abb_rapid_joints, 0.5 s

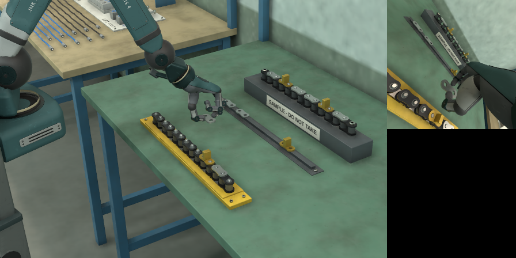R joints 33 25 130 -14 -21, 464 -260 125, -6 -22 -97, 96 -28 0, 10, tips 17 29 107, 18 63 108, 6 44 67. Torso joints 743. Base. Camera -546 -1329 950, 58 65 -50, 73 -68 -5
MoveAbsJ [33.1,25.4,129.6,-13.9,-20.9], vmax, fine, tool0;
g_MoveTo 10.1;
Set_thumb [17.2,28.7,106.9];
Set_index [17.6,63.4,107.9];
Set_middle [6.4,44.3,66.9];
Set_torso [742.9];
Set_base [0.0,0.0,0.0];

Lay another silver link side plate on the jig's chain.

MoveAbsJ [33.1,25.3,129.8,-14.0,-21.0], vmax, fine, tool0;
g_MoveTo 6.9;
Set_thumb [16.7,30.0,105.7];
Set_index [18.7,58.8,105.9];
Set_base [-44.6,-0.9,2.5];
